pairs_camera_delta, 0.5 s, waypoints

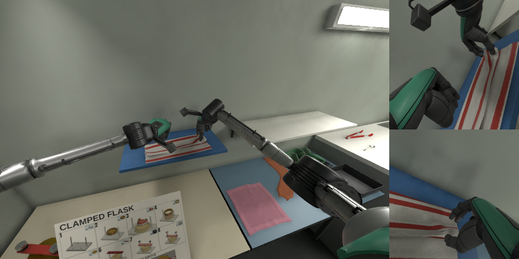R 27 30 683, -9 82 57, -5 -57 82, 34, tips 15 23 124, 24 71 126, 6 71 125, -10 40 66, -21 39 60. L -128 33 608, -9 48 88, -39 79 -47, 0, tips 21 -44 81, 17 -48 125, 6 -43 75, -10 -40 66, -23 -38 59. Base. Head -17 28. Camera 1536, 0 -88 -48

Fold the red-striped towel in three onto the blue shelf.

R: position x=-1 y=+0 z=-1 rotation rx=+0.1 ry=+0.0 rz=+0.0 grip=-1 thumb thumb_x=+0 thumb_y=+0 thumb_z=+0 index index_x=+0 index_y=+0 index_z=+0 middle middle_x=+0 middle_y=+0 middle_z=+0 ring ring_x=+0 ring_y=+0 ring_z=+0 little little_x=+0 little_y=+0 little_z=+0 | L: position x=-1 y=+0 z=-1 rotation rx=+0.3 ry=+0.1 rz=-0.2 thumb thumb_x=+1 thumb_y=-1 thumb_z=+0 index index_x=+0 index_y=+0 index_z=+0 middle middle_x=+0 middle_y=+0 middle_z=+1 ring ring_x=+0 ring_y=+0 ring_z=+1 little little_x=+0 little_y=+0 little_z=+0 | base forward=+0 left=+0 turn_left=+0.0
